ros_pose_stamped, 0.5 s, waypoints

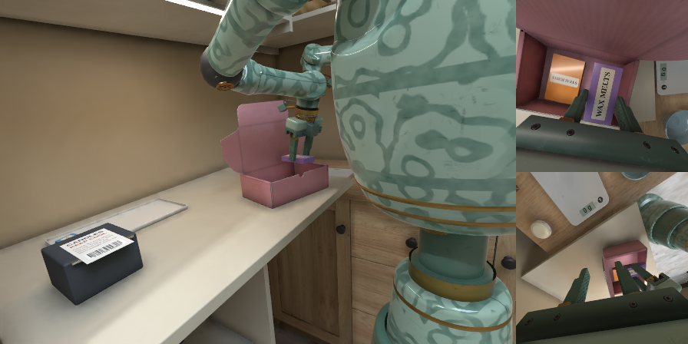R 570 -140 1079, -6 23 -97, -99 -13 3, 46. L 457 -16 974, 29 4 -96, 15 -99 1, 49. Base. Camera -232 472 1145, 87 -43 -25, -46 -88 -10
right_pose: {position: {x: 0.5702, y: -0.1399, z: 1.0790}, orientation: {x: -0.747, y: 0.654, z: 0.099, w: 0.070}}
right_gripper: {position: 0.0463}
left_pose: {position: {x: 0.4573, y: -0.0164, z: 0.9738}, orientation: {x: -0.986, y: -0.073, z: -0.147, w: 0.008}}
left_gripper: {position: 0.0489}
base: {forward: 0.0000, left: 0.0000, turn_left: 0.000}

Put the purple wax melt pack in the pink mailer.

right_pose: {position: {x: 0.5703, y: -0.1393, z: 1.0792}, orientation: {x: -0.746, y: 0.654, z: 0.101, w: 0.072}}
left_pose: {position: {x: 0.4618, y: -0.0187, z: 0.9188}, orientation: {x: -0.986, y: -0.082, z: -0.147, w: 0.009}}
left_gripper: {position: 0.0451}
base: {forward: 0.0001, left: 0.0001, turn_left: -0.001}
